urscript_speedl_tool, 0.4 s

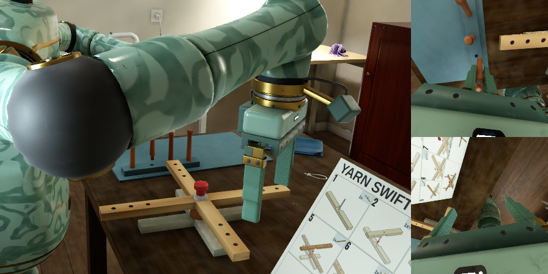R 97 267 541, 0 100 -1, -45 -1 -89, 110. L -129 448 1268, 1 100 1, 6 1 -100, 15. Base. Camera 585, 2 34 94, 100 -5 0

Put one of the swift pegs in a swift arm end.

speedl(in_tool([0.000, 0.000, 0.000, 0.00, 0.00, 0.00]), a=5) # right
rq_move(0) # right
speedl(in_tool([0.048, 0.220, -0.051, 0.00, 0.01, 0.00]), a=5) # left
rq_move(236) # left
set_base([0.000, 0.000, 0.000])
